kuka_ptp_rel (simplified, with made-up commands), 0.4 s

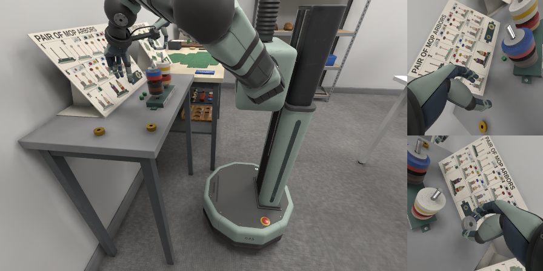R joints 151 39 63 108 60 -22 -40, 479 -143 1002, 1 0 -100, 90 43 1, 30, tips 13 18 104, 20 61 105, 5 61 105, -8 36 47. L joints 144 47 63 104 58 -23 -60, 498 180 965, 0 0 -100, -81 59 1, 55, tips 12 -5 105, 20 -73 105, 5 -73 105, -8 -34 55. Torso joints 544. Base. Camera 177 740 1150, 9 -81 -57, -99 -11 0

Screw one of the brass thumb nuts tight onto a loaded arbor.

R: PTP_REL {A1 1.83, A2 -9.84, A3 5.42, A4 -0.04, A5 0.03, A6 -2.20, A7 11.70}
R: GRIP(15.8)
L: PTP_REL {A1 -2.94, A2 4.80, A3 -6.22, A4 -4.25, A5 -1.98, A6 4.56, A7 -5.34}
L: GRIP(55.0)
